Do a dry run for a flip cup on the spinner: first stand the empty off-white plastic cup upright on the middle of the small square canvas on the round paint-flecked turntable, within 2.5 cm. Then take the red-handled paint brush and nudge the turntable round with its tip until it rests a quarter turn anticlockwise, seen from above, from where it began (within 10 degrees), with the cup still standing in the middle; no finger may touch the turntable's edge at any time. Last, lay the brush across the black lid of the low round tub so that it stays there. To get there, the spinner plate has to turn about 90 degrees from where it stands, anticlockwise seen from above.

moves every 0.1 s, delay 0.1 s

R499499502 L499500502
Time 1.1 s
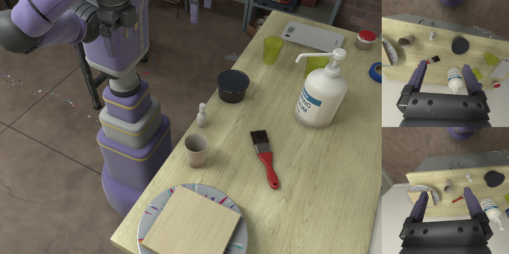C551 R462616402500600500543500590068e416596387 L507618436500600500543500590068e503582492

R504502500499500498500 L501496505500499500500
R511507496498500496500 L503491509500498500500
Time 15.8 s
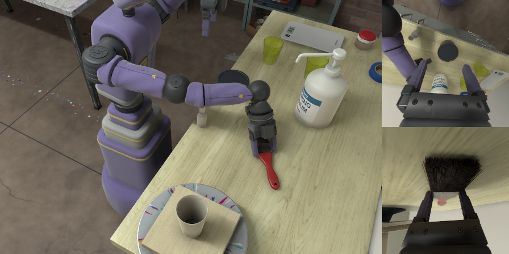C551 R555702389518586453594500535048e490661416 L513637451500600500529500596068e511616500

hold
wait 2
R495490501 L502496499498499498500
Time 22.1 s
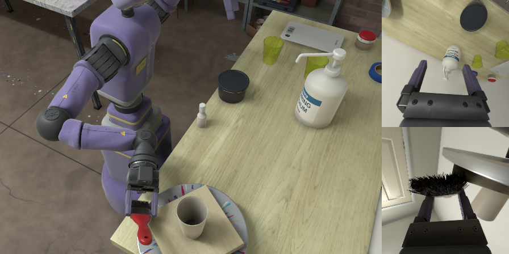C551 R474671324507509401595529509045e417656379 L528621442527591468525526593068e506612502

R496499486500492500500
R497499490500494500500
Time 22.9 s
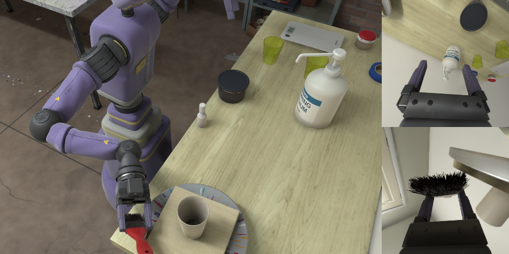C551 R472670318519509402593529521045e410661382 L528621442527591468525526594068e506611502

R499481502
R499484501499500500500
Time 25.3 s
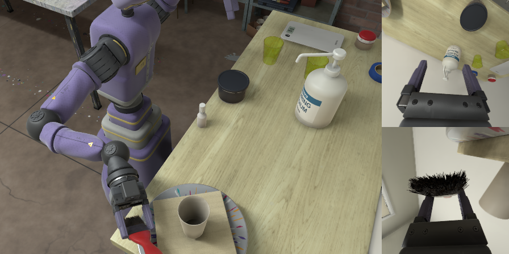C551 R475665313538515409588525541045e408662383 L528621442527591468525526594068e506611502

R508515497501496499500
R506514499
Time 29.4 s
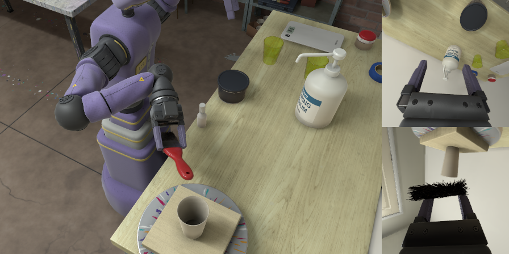C551 R491654361520533408593524528045e433644378 L528621442527591468525526594068e506612502

R524490552508487501500e528472513
R524495552508487501500e525470517
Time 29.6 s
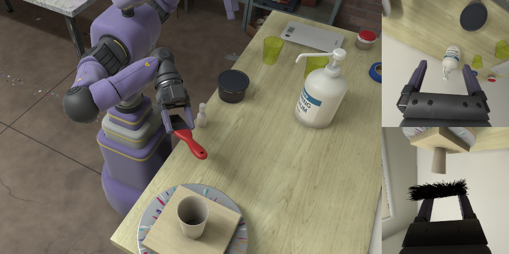C551 R497651372528538412590523538045e439638380 L528621442527591468525526594068e506612502

R523500552508487501500e524468522
R523504553508487502500e522469525
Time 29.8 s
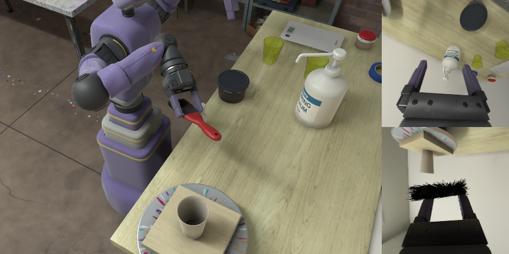C551 R502650383536543417585521548045e445631384 L529621442527591468524526594068e506612502

R522508552508487502500e524477525
R522513551507487501500e528488522
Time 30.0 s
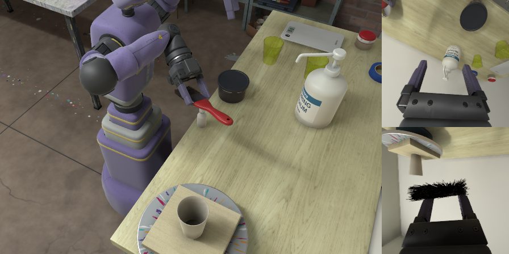C551 R507651395543549424580519557045e450624390 L528621442527591468525526594068e506611502

R522518551507487501500e531496520
R521521550508488501500e532502519
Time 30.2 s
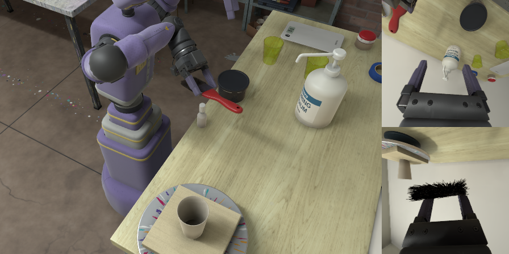C551 R512654406549553431574517565045e455621395 L528621442527591468525526594068e506611502

R521522549508488501500e532506519
R521523549508488501500e531508520
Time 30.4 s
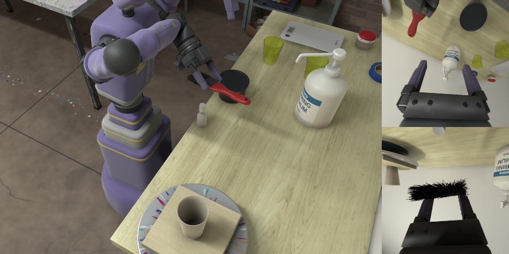C551 R517659417554557438568514572045e462621399 L529621442527591468525526594068e506612502

R520524549508488501500e530510522
R519523548507488500500e528513522
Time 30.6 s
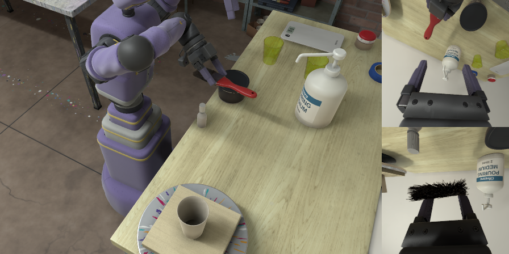C551 R522664427559561447561510579045e469622404 L529621442527591468524526594068e506611502

R518522545507489500500
R516521541507490501500
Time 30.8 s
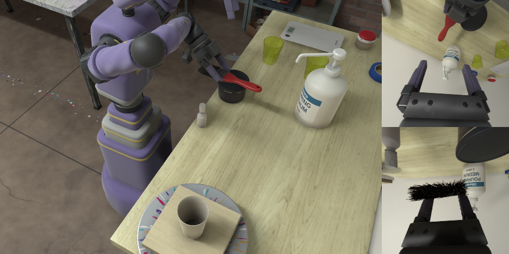C551 R526669438563563455554506584045e476624410 L529621443527591468524526594068e506611502

R512519530505492501500
R507516519503494500500
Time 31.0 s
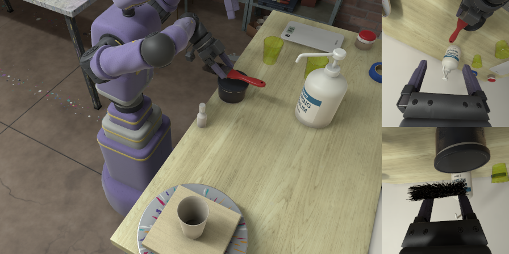C551 R530674447565566463547503588045e480628414 L529621443527591468524526594068e506612502

R502514510
R500513504
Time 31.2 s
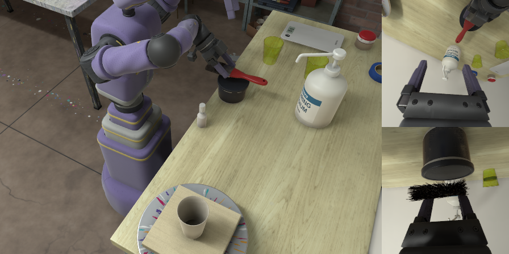C551 R532678451567567467543501590045e483630416 L529621443527591468525526593068e506611502

R499512501
R499510500
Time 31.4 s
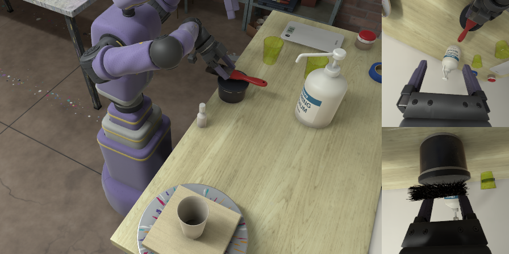C551 R533681452567567468543501590045e484632417 L529621443527591468525526593068e506611502

R499506500
hold
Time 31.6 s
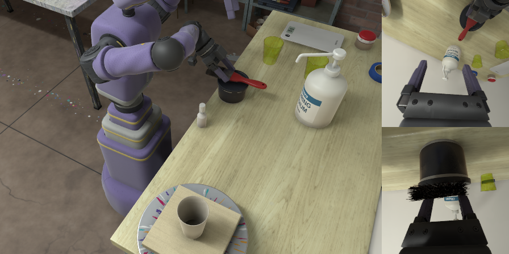C551 R533683452567567468543501590045e485633417 L529621443527591468525526593068e506612502

hold
R498499500500500500513
hold
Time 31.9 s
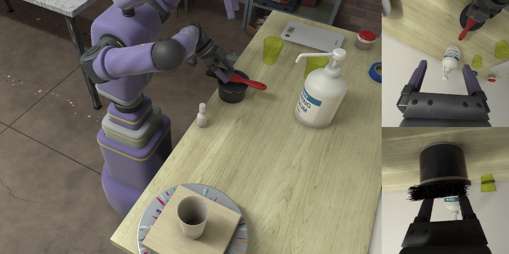C551 R533684452567567468543500590045e485633417 L529621443527591468525526593068e506612502

hold
hold
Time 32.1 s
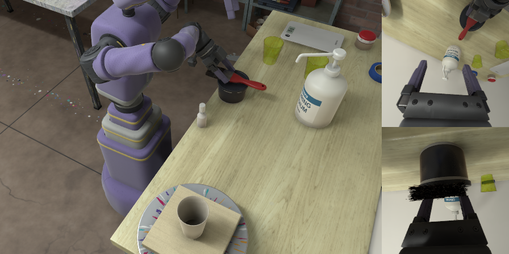C551 R533684452567567468543500590054e485633417 L529621443527591468525526593068e506612502

R499496500
R499488500
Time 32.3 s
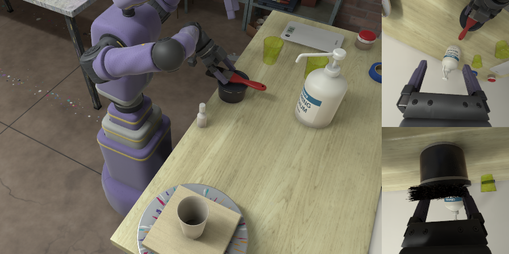C551 R533684452567567468543500590058e485633417 L529621443527591468525526593068e506612502

R499478500500500500510
R499470500
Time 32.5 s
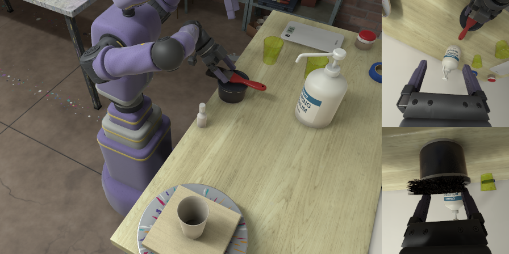C551 R533681452567567468543501590058e484632417 L529621443527591468525526593068e506612502

R499466500
R498466500
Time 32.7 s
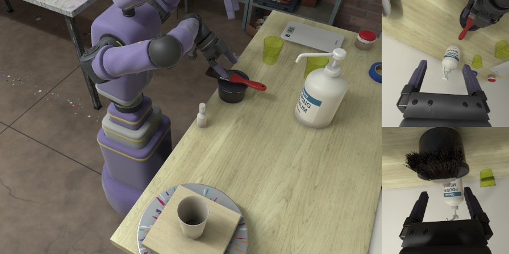C551 R533675452567567468543501590068e483630416 L529621443527591468525526593068e506612502

R499471499
R499479500
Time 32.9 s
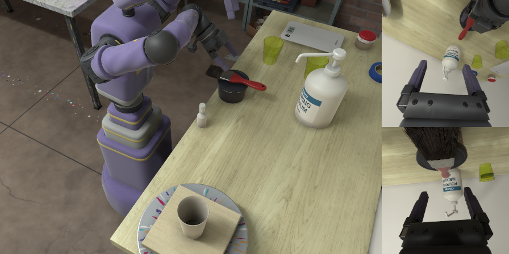C551 R533667452567567468543501590068e481626416 L529621443527591468525526593068e506612502

R499487500
hold
